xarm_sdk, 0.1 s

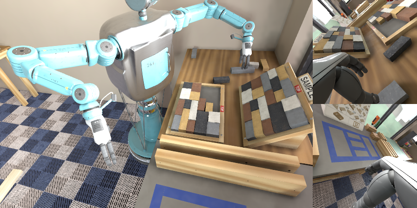R 380 -475 164, 0 0 -100, 91 -42 0, 96, tips 15 -12 123, 21 106 124, 4 106 125. L 414 504 69, -1 -4 -100, -65 76 -2, 58, tips 15 -10 125, 21 -84 125, 4 -84 125. Base. Camera 812 -577 715, -58 47 -67, 69 71 -10
right.set_servo_cartesian([380.0, -474.7, 163.8, 179.8, 0.2, 65.0])
right.set_gripper_position(850)
right.move_thumb(15.0, -12.0, 123.1)
right.move_index(21.2, 105.6, 124.3)
right.move_middle(4.0, 106.3, 125.3)
left.set_servo_cartesian([414.3, 504.1, 68.8, -178.7, -2.0, -139.7])
left.set_gripper_position(518)
left.move_thumb(15.2, -10.1, 124.6)
left.move_index(21.3, -83.5, 125.2)
left.move_middle(4.2, -83.7, 125.3)
base.move(0.0, 0.0, 0.0)

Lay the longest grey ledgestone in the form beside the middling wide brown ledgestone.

right.set_servo_cartesian([380.2, -474.6, 163.7, 179.8, 0.2, 65.0])
left.set_servo_cartesian([410.6, 537.5, 64.7, -180.0, -0.1, -138.7])
left.set_gripper_position(517)
left.move_thumb(15.4, -9.9, 124.6)
left.move_index(21.3, -83.0, 125.3)
left.move_middle(4.2, -82.9, 124.9)
base.move(-0.1, 0.0, 0.0)
